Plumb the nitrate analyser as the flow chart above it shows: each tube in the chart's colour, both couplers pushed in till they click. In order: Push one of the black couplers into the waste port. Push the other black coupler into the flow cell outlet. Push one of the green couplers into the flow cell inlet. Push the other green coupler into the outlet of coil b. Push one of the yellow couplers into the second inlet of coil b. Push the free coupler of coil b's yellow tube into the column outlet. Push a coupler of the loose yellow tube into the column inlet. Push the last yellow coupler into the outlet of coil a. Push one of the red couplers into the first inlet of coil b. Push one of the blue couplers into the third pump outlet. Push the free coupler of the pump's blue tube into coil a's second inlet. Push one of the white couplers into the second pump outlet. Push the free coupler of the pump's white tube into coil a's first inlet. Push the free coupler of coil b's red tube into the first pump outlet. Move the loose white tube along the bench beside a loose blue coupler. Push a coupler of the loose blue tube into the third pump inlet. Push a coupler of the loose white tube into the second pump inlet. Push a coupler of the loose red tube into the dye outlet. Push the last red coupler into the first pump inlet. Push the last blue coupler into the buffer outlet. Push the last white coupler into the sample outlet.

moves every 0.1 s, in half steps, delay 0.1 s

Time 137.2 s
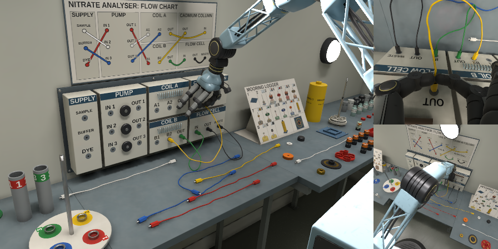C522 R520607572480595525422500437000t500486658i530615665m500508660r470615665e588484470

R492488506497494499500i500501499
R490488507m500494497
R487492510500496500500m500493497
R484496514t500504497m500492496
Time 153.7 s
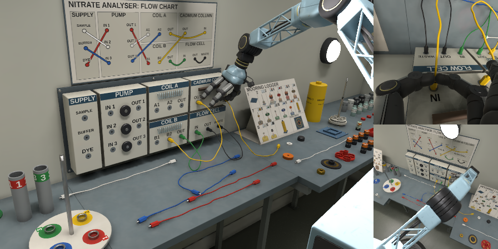C522 R544606593467594513425483436000t500487658i530609669m500508660r470609669e612499485

Rt500493500i500514489m500510500r500514489
Rt500492501m500511501
Rt500495500m500508501
Rt500498500m500503500
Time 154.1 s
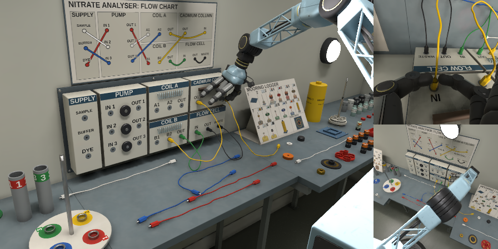C522 R544606593467593514425483436014t500480658i530623658m500518660r470623658e612499485

R497500499i500501499r500501499
Rm500499500
hold
R502494499
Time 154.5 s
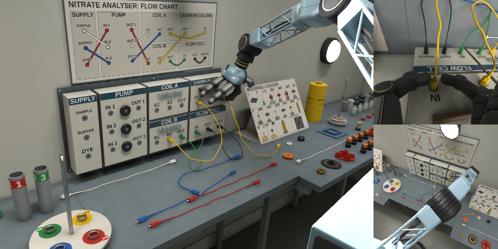C522 R544606593467593514425483436016t500479658i530624657m500519660r470624657e612500485

R508482498
R524474500500502500500
R552472502499508498500
R579482508496514495500
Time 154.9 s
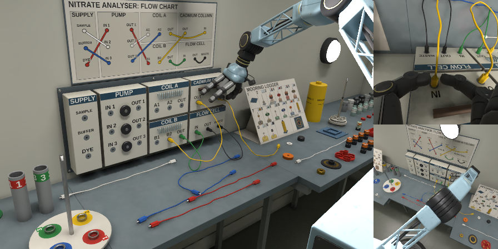C522 R547602593467593514424483437016t500479658i530625657m500518660r470625657e614497483

R596496513495520494500
R602512515495522494500
R604522511494526492500
R604528505494528492500
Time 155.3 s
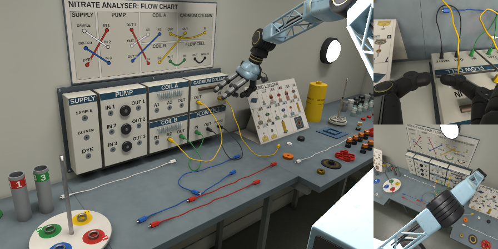C522 R567602596473595515416485449016t500479658i530625657m500518660r470625657e620495482

R601534499494528492500
R600540491496528491500
R601542489496528491500
R600542482496528491500
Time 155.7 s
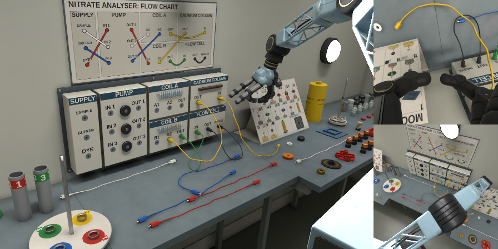C522 R588610595482597516406488467016t500479658i530625657m500518660r470625657e624494481

R597540477498526492500
R589548472498524492500
R572560469498522492500
R548580475499518494500
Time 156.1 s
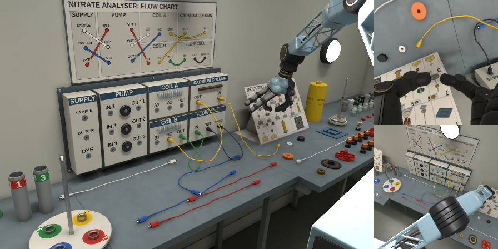C522 R608619591490598517401493485016t500479658i530625657m500518660r470625657e627493480

R527596487500512496500
R516600497499506498500
R512598501
R508580503
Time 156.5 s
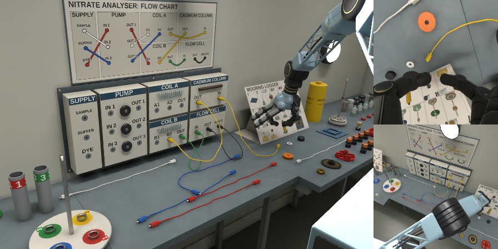C522 R613639589493598517400494493016t500479658i530625657m500518660r470625657e627502486

R503556501
R496530502
R497512499
R498502501
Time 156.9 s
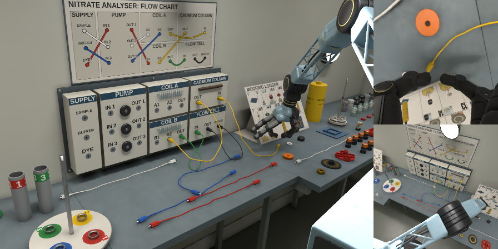C522 R614649589493598517400495493016t500479658i530625657m500518660r470625657e627507489

hold
hold
R499506498
R500516496500496500500
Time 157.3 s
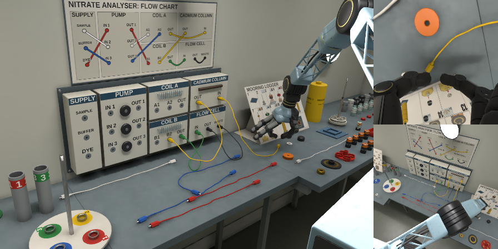C522 R614649589493598517400495493016t500479658i530625657m500518660r470625657e627507489

R502534495499492498500
R504546494499488498500
R501554493500490500500
R502550495
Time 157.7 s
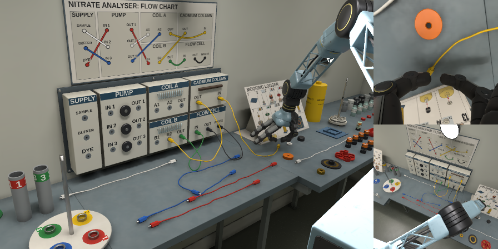C522 R614657588493598516401495487016t500479658i530625657m500518660r470625657e629512491

R501540497500498500500
R500526500
R499512498
hold
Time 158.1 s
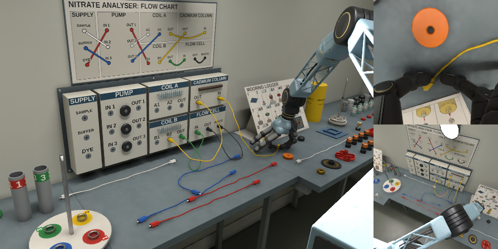C522 R614664588493598516401495485016t500479657i530625657m500518660r470625657e629516493

hold
hold
R499500503t500503501m500497500
R499500507t500504500m500495500
hold
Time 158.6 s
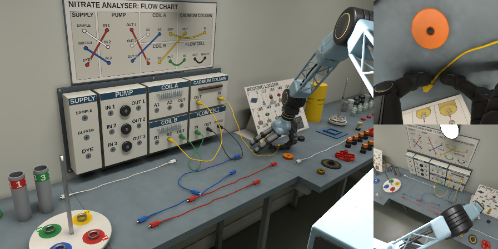C522 R614664588493598516401495485013t500481658i530625657m500517660r470625657e629517493

Rt500504500m500495500
Rm500495500
Rt500503500m500495500
Rt500504500m500495500
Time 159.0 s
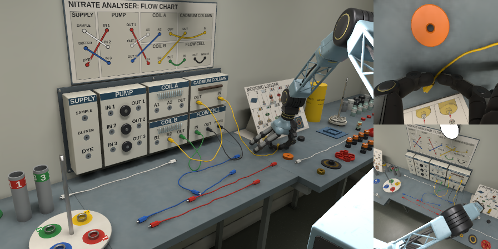C522 R614664588493598516401495485003t500485657i530625657m500511660r470625657e629517493

Rt500498500m500495500
R500492500m500495500
R500482500m500494499
R500466500t500505498i500499501m500493496r500499501
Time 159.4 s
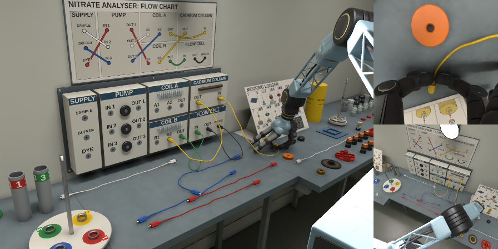C522 R614663589493598516401495485000t500483658i530625657m500507661r470625657e629516493

R500458500t500515492i500494505m500481486r500494505
R500462500t500523486i500493506m500472475r500493506
R500472500t500523485i500492506m500468472r500492506
Rt500520487i500492506m500471476r500492506
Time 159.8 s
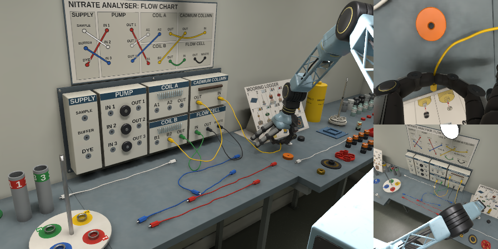C522 R614656589493598516401495485000t500487657i530619662m500505659r470619662e629511491

R500496500t500516490i500492506m500475481r500492506
R498500501t500513492i500492505m500479485r500492505
Rt500511493i500492505m500482488r500492505
Rt500509495i500492505m500485491r500492505
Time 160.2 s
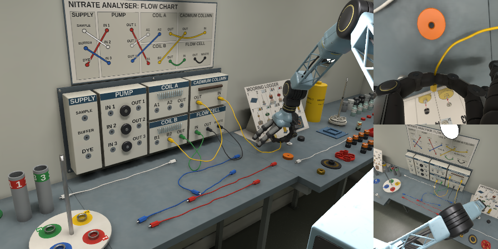C522 R614655589493598516401495485000t500487657i530609669m500505660r470609669e629511490

Rt500507496i500493504m500488493r500493504
Rt500506497i500499501m500490494r500499501
Rt500507496i500503498r500503498
Rm500489493
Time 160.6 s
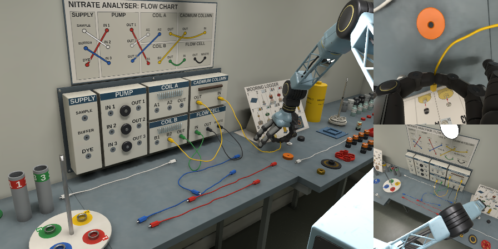C522 R614655589493598516401495485000t500487658i530604672m500505660r470604672e629511490

Rt500508496i500501499m500488493r500501499
R499498498t500508495i500499501m500487492r500499501
R500488496t500509495i500497502r500497502
R498474492i500497502m500486491r500497502
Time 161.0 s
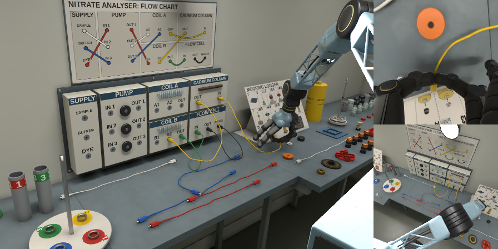C522 R614655589493598516401495485000t500487658i530605671m500505660r470605671e629510490

R498446486t500510494i500496502m500485490r500496502
R496422478500498500500i500496502r500496502
R492402468501496502500t500511494i500496502m500484489r500496502
R485394463503492501500i500496502m500483489r500496502
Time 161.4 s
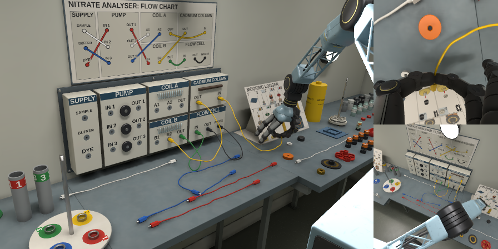C522 R613643585493598517401495485000t500487658i530601673m500505660r470601673e630498484

R482394460503490501500t500512493i500498501m500482488r500498501
R474396457503488501500i500501500r500501500e494420439
R467400453501488502500t500512492i500503499m500481487r500503499
R459402449501488502500t500513492i500504498m500480486r500504498
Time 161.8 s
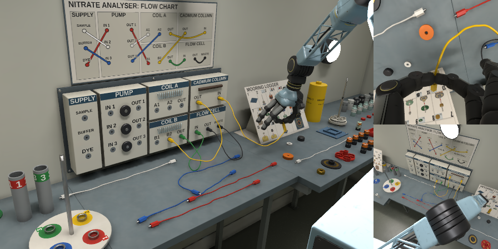C522 R609621577491598519403495477000t500487658i530600674m500505660r470600674e629481471

R451410446503486501500i500504498r500504498
R441418444503484501500t500514491i500504498m500479485r500504498
R431428442503484501500i500503498m500478484r500503498
R423436439503486501500
